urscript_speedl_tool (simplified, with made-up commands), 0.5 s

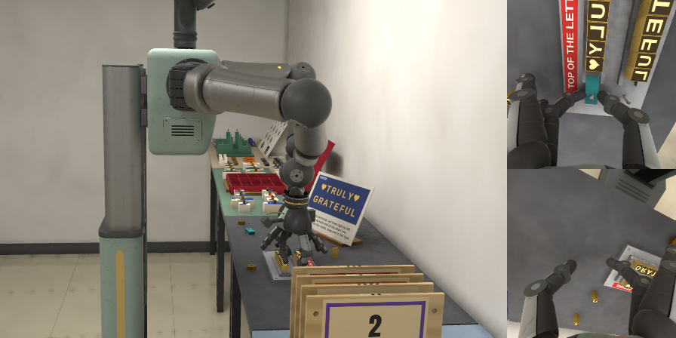R 112 519 1469, -2 100 4, -53 -5 84, 45, tips 0 -32 145, 23 102 129, 0 31 147, -23 101 130. L 136 580 1745, 6 100 -7, -99 5 -10, 15, tips 0 17 144, 23 -88 141, 0 -15 146, -23 -77 145. Base. Camera 611, 0 19 98, 100 -2 0

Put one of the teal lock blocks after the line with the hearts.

right: speedl(in_tool([0.000, 0.000, 0.000, 0.00, 0.00, 0.00]), a=5)
right: rq_move(162)
right: set_thumb([0.000, 0.000, 0.000])
right: set_index([0.000, 0.000, 0.000])
right: set_middle([0.000, 0.000, 0.000])
right: set_ring([0.000, 0.000, 0.000])
left: speedl(in_tool([0.002, 0.000, -0.018, 0.00, 0.00, 0.01]), a=5)
left: rq_move(211)
left: set_thumb([0.000, 0.016, 0.002])
left: set_index([0.000, 0.000, 0.000])
left: set_middle([0.000, -0.019, 0.002])
left: set_ring([0.000, -0.002, -0.001])
set_base([0.000, 0.000, 0.000])
